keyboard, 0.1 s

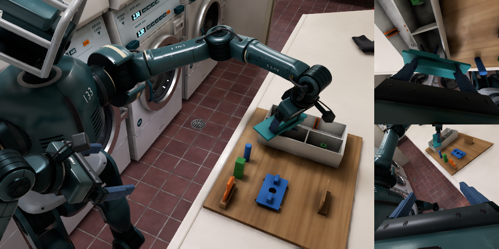R -146 517 462, 55 59 59, 64 17 -75, 110. L 301 665 788, -10 93 35, -83 12 -55, 89. Base. Camera 1823, 1 65 76, 100 -1 0

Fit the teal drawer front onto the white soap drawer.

L> a3 r10 w4 k3 q1 l3 x10
